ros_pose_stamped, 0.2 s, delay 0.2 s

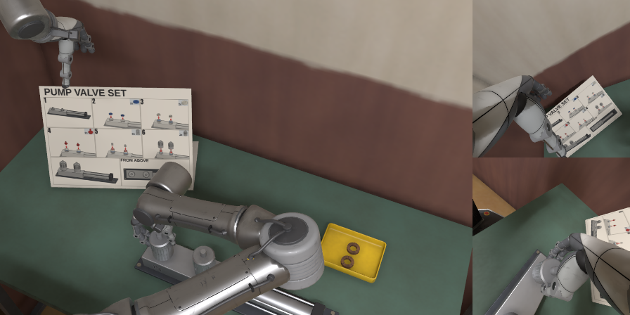R 492 -235 111, -7 -28 -96, 18 94 -29, 48, tips 13 19 134, 27 82 135, 6 84 135, -11 46 60. L 694 -44 481, 0 0 -100, -100 0 0, 104, tips 9 10 133, 25 -112 135, 6 -113 135, -11 -113 131. Camera -149 -529 1227, 64 10 -76, 15 -99 -1
right_pose: {position: {x: 0.4922, y: -0.2346, z: 0.1115}, orientation: {x: -0.097, y: -0.985, z: 0.144, w: 0.020}}
right_gripper: {position: 0.0477}
right_thumb: {thumb_x: 0.0135, thumb_y: 0.0193, thumb_z: 0.1338}
right_index: {index_x: 0.0265, index_y: 0.0824, index_z: 0.1352}
right_middle: {middle_x: 0.0064, middle_y: 0.0839, middle_z: 0.1351}
right_ring: {ring_x: -0.0107, ring_y: 0.0463, ring_z: 0.0600}
left_pose: {position: {x: 0.6940, y: -0.0445, z: 0.4807}, orientation: {x: -0.707, y: 0.707, z: 0.001, w: 0.000}}
left_gripper: {position: 0.1037}
left_thumb: {thumb_x: 0.0088, thumb_y: 0.0099, thumb_z: 0.1331}
left_index: {index_x: 0.0249, index_y: -0.1125, index_z: 0.1348}
left_middle: {middle_x: 0.0065, middle_y: -0.1126, middle_z: 0.1353}
left_ring: {ring_x: -0.0114, ring_y: -0.1133, ring_z: 0.1313}

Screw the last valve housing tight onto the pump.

right_pose: {position: {x: 0.4946, y: -0.2348, z: 0.1115}, orientation: {x: -0.526, y: -0.837, z: 0.127, w: 0.080}}
right_gripper: {position: 0.0329}
right_thumb: {thumb_x: 0.0175, thumb_y: 0.0634, thumb_z: 0.1186}
right_index: {index_x: 0.0238, index_y: 0.0592, index_z: 0.1294}
right_middle: {middle_x: 0.0056, middle_y: 0.0602, middle_z: 0.1278}
right_ring: {ring_x: -0.0107, ring_y: 0.0455, ring_z: 0.0606}
left_pose: {position: {x: 0.6947, y: -0.0446, z: 0.4802}, orientation: {x: -0.707, y: 0.707, z: 0.001, w: 0.000}}
